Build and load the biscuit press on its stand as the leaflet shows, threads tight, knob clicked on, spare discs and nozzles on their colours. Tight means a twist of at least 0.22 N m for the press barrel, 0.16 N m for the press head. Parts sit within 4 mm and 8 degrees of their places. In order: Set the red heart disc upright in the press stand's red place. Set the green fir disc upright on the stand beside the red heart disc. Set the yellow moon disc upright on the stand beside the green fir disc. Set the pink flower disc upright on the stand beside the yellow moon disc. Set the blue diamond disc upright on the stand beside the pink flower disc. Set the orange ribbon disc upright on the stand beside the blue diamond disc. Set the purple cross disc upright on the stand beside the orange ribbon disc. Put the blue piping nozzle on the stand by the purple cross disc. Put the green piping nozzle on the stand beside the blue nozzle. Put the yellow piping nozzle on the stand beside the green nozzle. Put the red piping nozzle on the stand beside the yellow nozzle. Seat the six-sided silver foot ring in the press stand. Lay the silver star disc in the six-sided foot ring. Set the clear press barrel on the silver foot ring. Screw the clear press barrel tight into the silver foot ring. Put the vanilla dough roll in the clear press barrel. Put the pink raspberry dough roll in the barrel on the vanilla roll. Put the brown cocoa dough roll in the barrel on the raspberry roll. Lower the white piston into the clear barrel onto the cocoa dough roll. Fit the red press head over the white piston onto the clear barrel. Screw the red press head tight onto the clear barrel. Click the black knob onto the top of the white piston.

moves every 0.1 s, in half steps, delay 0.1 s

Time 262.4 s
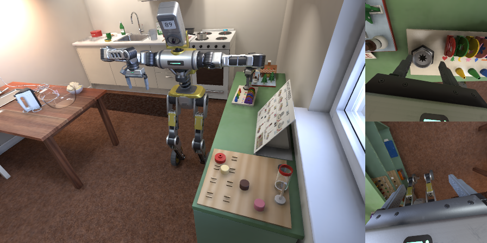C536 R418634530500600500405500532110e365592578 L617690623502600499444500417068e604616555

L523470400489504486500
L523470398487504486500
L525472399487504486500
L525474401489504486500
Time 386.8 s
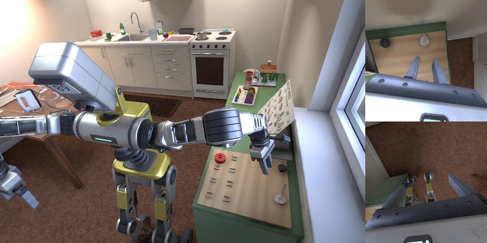C536 R356634342500600500405500531110e304592390 L571666383526593476434499425032e517576347

L550508487489518486500
L536504490493512490500
L521502493495506494500
L509500496497504497500
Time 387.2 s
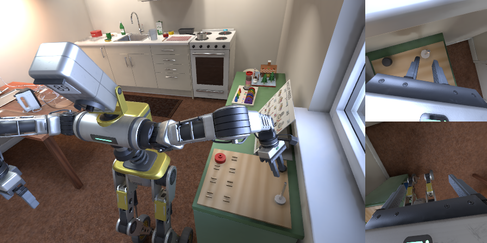C536 R356634342500600500405500531110e304592390 L581667380531589466426500433032e524579353

hold
hold
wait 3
L499506496
L500514492
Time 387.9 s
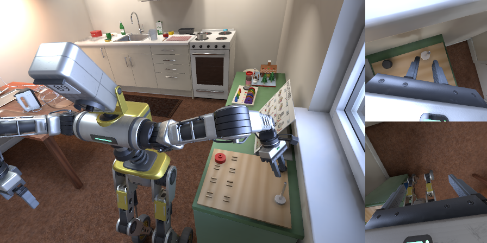C536 R356634342500600500405500531110e304592389 L581667380531588465425500434032e525579354

L502524486
L507532483
L509536482
L513538483
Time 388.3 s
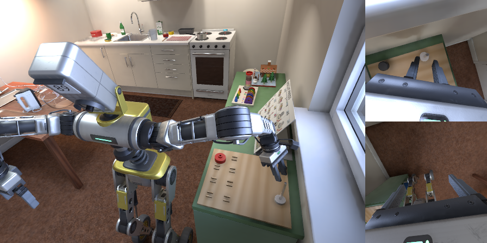C536 R356634342500600500405500531110e304592389 L582672377531588465425500434032e526581354

L513534483
L510530486
L509520490
L506512493
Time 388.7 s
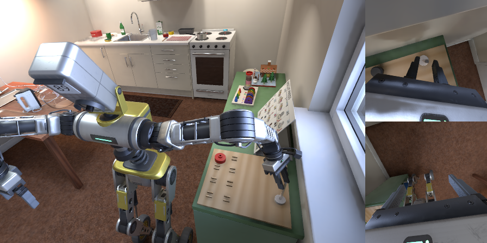C536 R356634342500600500405500531110e304592389 L585679374531588465425500434032e528584355

L503506497
L501504498
L500502500
hold
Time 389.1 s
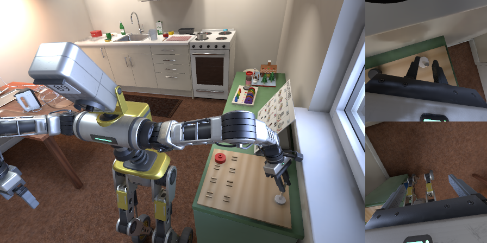C536 R356634342500600500405500531110e304592389 L585681373531588465425500434032e529585355

L500500500500500500494
L500500500
L500500500500500500494
hold
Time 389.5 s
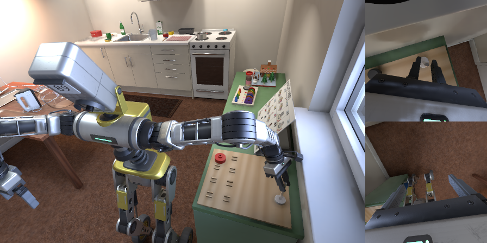C536 R356634342500600500405500531110e304592389 L585681373531588465425500434026e529585355

L500500500500500500494
hold
L500500500500500500495
hold
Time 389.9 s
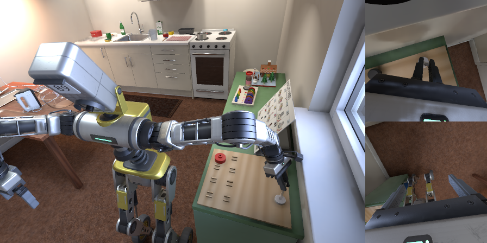C536 R356634342500600500405500531110e304592389 L585681373531588465425500434014e529585355

L500500500500500500497
hold
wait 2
L500494500
L498486501
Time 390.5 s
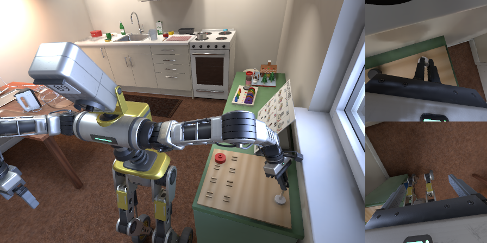C536 R356634342500600500405500531110e304592389 L585681373531588465425500434009e529585355

L486474506
L469468512
L449468518500498500500
L433470524500494500500
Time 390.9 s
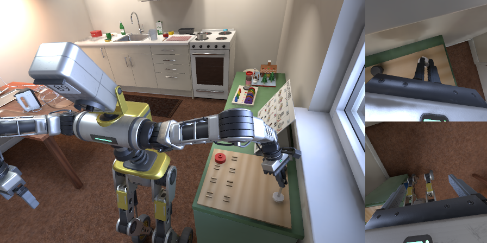C536 R356634342500600500405500531110e304592389 L582677374531588465425500434009e526582354

L436464527500486500500e465470484
L444458528500478500500
L454450528500472500500
L461444528499468502500
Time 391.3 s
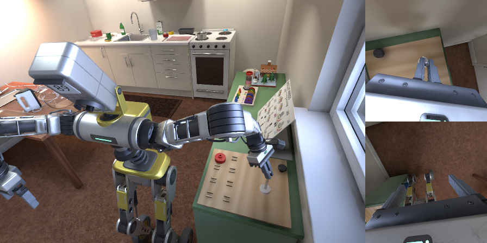C536 R356634342500600500405500531110e304592389 L570670379534588467430500428009e519575351

L464442529499466502500e453492461
L462442531500464500500e456516443
L463442529500464500500e462530439
L464442529500466500500e469536447
